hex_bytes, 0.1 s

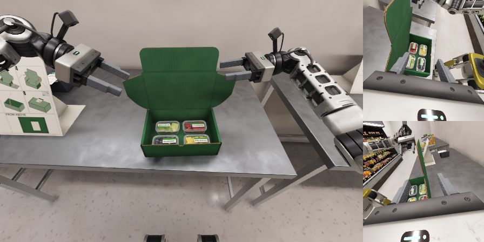R 144 230 426, -99 14 -2, -2 0 100, 70. L -163 213 329, 85 52 -1, 2 -5 -100, 70. Base. Head 0 48. Camera 480, 0 74 67, 100 0 0

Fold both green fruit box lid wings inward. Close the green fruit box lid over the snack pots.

8008008008008008005DD8427517E480D8D18165DA800800800800800
